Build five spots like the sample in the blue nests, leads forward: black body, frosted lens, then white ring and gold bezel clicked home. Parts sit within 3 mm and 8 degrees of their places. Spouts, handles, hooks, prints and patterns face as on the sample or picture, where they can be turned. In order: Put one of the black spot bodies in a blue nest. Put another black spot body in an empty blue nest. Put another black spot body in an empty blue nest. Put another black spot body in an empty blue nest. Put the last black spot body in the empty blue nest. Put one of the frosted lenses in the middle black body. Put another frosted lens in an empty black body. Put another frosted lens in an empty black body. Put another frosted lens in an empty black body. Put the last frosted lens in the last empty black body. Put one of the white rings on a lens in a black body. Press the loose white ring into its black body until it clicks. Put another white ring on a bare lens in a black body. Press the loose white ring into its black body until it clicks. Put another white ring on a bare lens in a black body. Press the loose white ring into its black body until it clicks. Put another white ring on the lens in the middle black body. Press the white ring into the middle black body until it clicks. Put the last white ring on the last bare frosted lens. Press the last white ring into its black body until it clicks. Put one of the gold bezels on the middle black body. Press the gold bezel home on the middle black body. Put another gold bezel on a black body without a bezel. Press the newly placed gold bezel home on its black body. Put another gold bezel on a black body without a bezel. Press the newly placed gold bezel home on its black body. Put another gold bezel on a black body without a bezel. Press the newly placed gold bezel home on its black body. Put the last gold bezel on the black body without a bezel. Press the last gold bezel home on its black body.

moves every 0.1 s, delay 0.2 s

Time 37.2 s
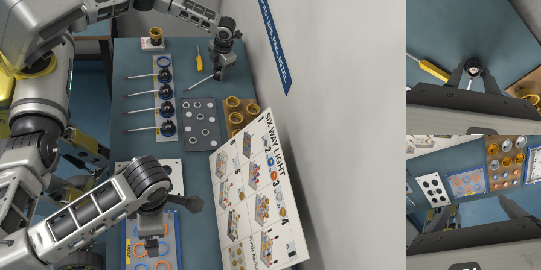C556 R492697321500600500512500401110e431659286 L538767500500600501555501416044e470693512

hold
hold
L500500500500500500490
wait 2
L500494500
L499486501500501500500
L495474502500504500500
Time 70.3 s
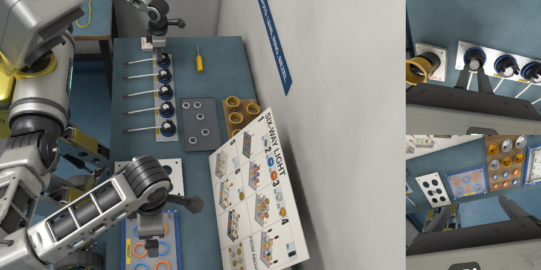C556 R492697321500600500512500401110e431658286 L481763513500600500511500401020e417687540

hold
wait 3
L499490500
L499481498500502500500
L504480491500511500500
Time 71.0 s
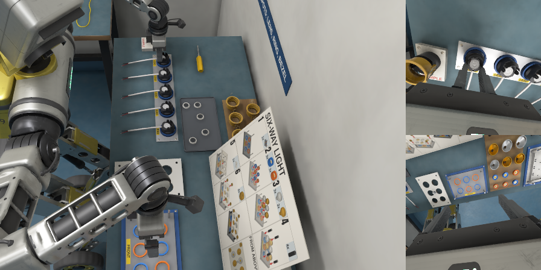C556 R492697321500600500512500401110e431658286 L481763513500600500511500401025e417687540

L509483484500521500508
L513489477500532500500
Re500501500 L516493472500540500500e529494495
L517497470500544500500e532492493
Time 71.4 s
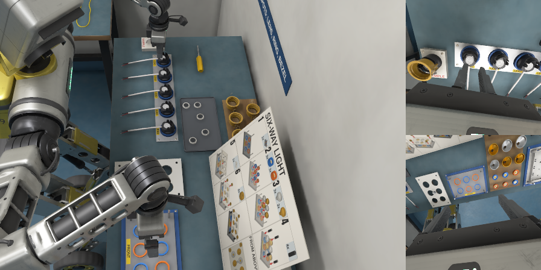C556 R492697321500600500512500401110e431658286 L483755509500600500488500401033e421686540

L517499471500544500500
L516501471500544500500
L516501470500544500500
L516502470500544500500
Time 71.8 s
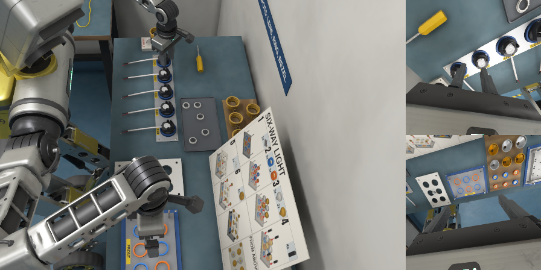C556 R492697321500600500512500401110e431659286 L490753497500600500435500424033e432683538

L516504471500544500500e530498485
L517505471500544500500e529497484
L517505471500544500500e529499482
L516506471500544500500e527502482
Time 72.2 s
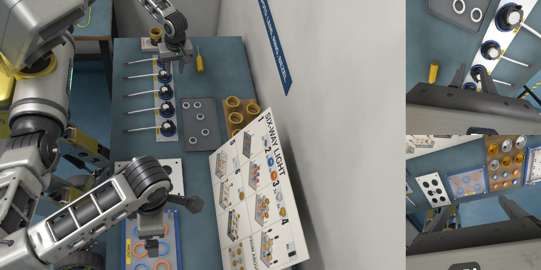C556 R492697321500600500512500401110e431659287 L499755483500600500401500489033e450683530

L516508471500544499500e525503481
L515511472500544499500e524504479
L514513474500543500500e522505479
L511514481500536500500
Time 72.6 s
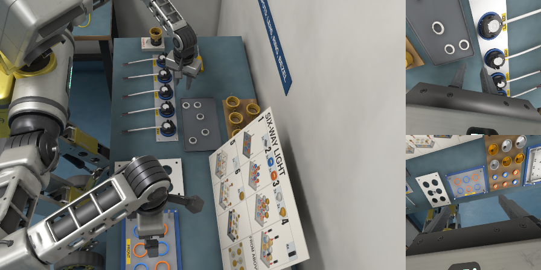C556 R492697321500600500512500401110e431658286 L505757472500600500411500546033e459683524

L507515488500527500500
L503510495500515500500
L501503498
hold
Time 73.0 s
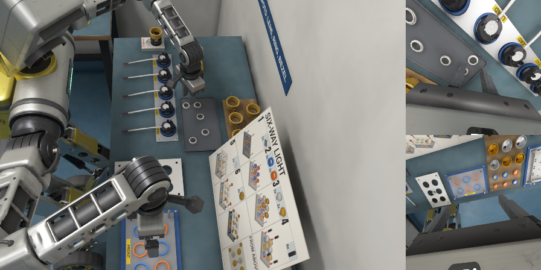C556 R492697321500600500512500401110e431659286 L510764463500600501451499587033e467687516

hold
L500508501
L501515501
L500514500
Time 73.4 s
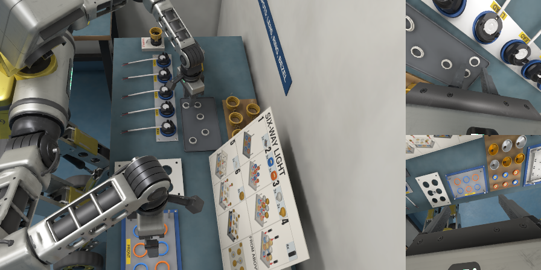C556 R492697321500600500512500401110e431659286 L511765462500600500452500588033e467687516

L500508500
hold
hold
L500500500499500500489
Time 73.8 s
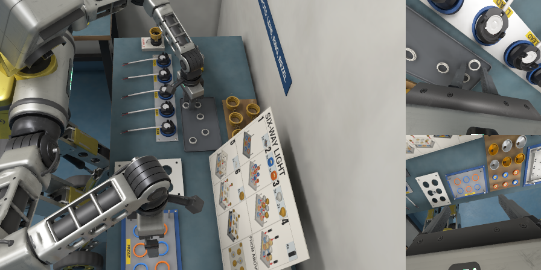C556 R492697321500600500512500401110e431659286 L511770463500600501452499588033e468690515

hold
L500500500500500500500
hold
hold
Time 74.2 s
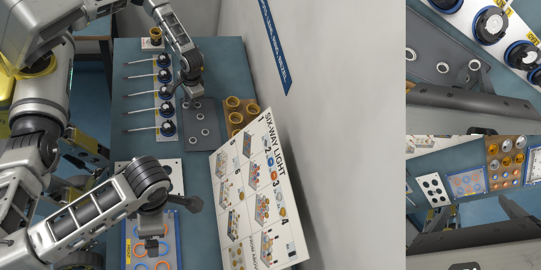C556 R492697321500600500512500401110e431659286 L511770463500600500452500588025e468690515

hold
L500494500
L500488500500498500500
L498482502500490500500
L495480505500479500500
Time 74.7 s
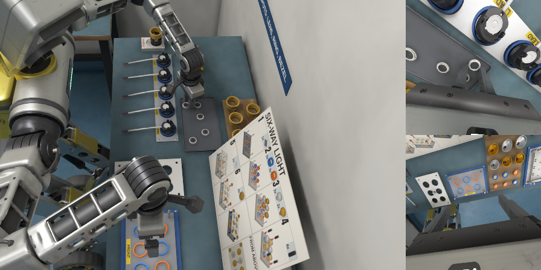C556 R492697321500600500512500401110e431659286 L511768463500600500452500588025e467689516

L492480509500468500500e490489512
L489481513500460500500e487488513
L487484516500456500500e485491514
L485487517500455500500e482493516
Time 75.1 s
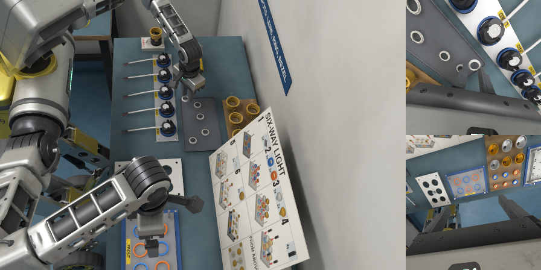C556 R492697321500600500512500401110e431659286 L508759466500600500423500564025e463684520

L483489518500456500500
L483491519500456501500
L483494519500455501500
L483495519500455500500
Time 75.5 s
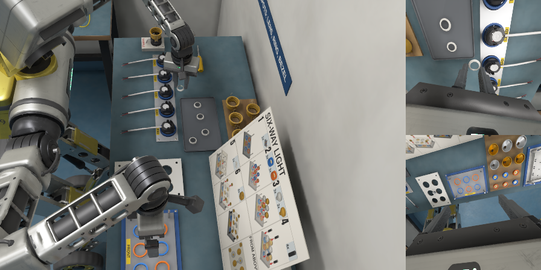C556 R492697321500600500512500401110e431659286 L501754473501600500400501501025e454682527

L483496520500456500500
L482497520500456500500e474498514
L482500520500456500500e475499512
L483501520500456500500e473502512
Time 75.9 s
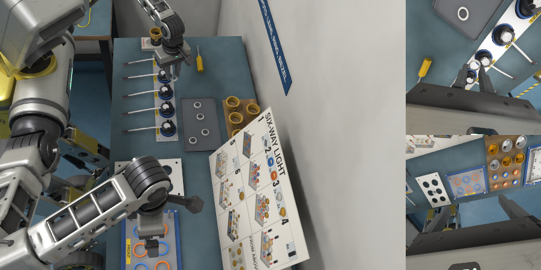C556 R492697321500600500512500401110e431659286 L493752482500600500422500438025e443682534

L483505519500456501500e474504511
L484509518500457501500e476505509
L488512514500464500500
L492515509500473500500
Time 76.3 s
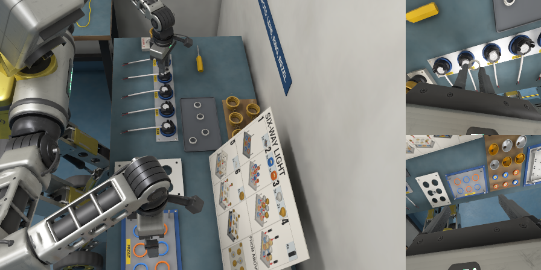C556 R492697321500600500512500401110e431659286 L485753490500600500477500403025e431684538

L498516504500485500500
L501515501
L502513500
L502510500
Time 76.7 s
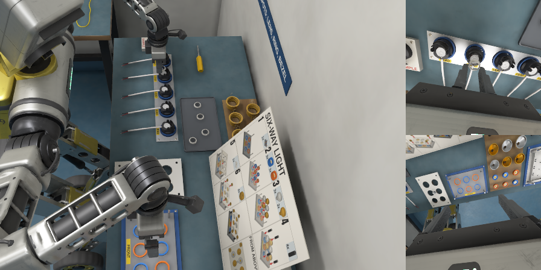C556 R492697321500600500512500401110e431659286 L483759493500600500511500401025e429686538

hold
hold
L500500500
hold
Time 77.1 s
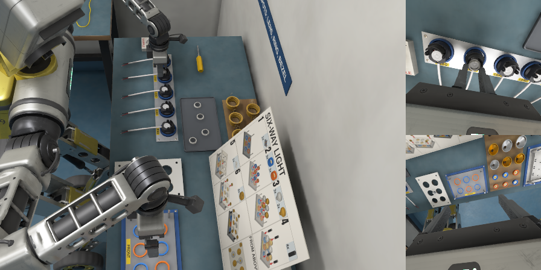C556 R492697321500600500512500401110e431659286 L483763494500600500511500401025e430687538

L500500500500500500504
hold
hold
L500494500
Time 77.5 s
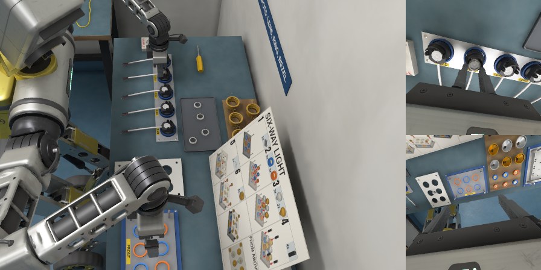C556 R492697321500600500512500401110e431659286 L483763494500600500511500401029e430687538

L501488500
L505490500
L508497501500500500471
L508502501
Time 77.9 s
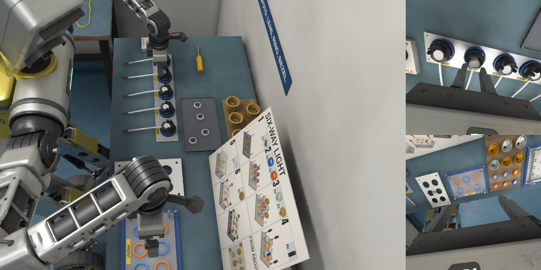C556 R492697321500600500512500401110e431659286 L484760494500600500511500401029e430686538

hold
L500504500
L500505500
L500505500
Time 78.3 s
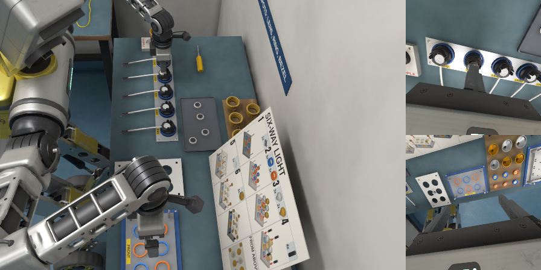C556 R492697321500600500512500401110e431659286 L486760494500600500511500401000e432686538

L501504500
L502502500
L504502500
L505503500
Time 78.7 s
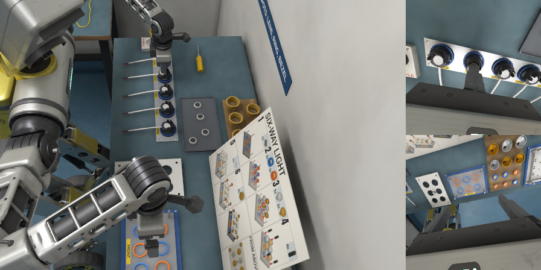C556 R492697321500600500512500401110e431659286 L486761494501600500511500401000e432686538

L505503500500500500500
hold
L501504501
hold
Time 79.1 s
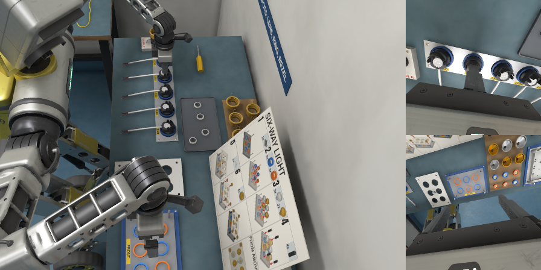C556 R492697321500600500512500401110e431659286 L488762494500600500511500401000e434686537

hold
L501502500
L502501500
L503501500
L503501500
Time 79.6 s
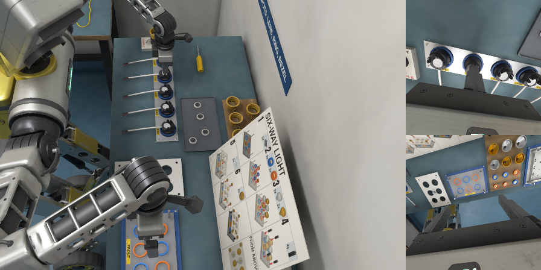C556 R492697321500600500512500401110e431659286 L488762494500600500511500401000e434686537

L503500500
L502499500
L499496500
L496494500
